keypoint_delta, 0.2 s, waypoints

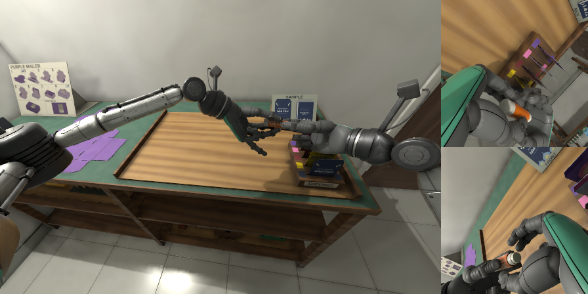R 150 243 339, -95 -3 31, 25 53 81, 38, tips 15 20 124, 23 73 125, 7 73 125, -10 40 66, -21 39 60. L 126 242 346, 97 1 -23, -5 -97 -25, 12, tips 16 -32 124, 21 -59 127, 4 -58 126, -26 -137 105, -20 -37 55. Base. Head 18 29. Camera 1206, -5 67 74, 100 7 0

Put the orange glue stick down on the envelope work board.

R500499499502503504499498497t500500500i500500500m500500500r500500500l500500500 L500500500500511503499489497t501489497i499508497m500505498r500500500l500501501 B500500500
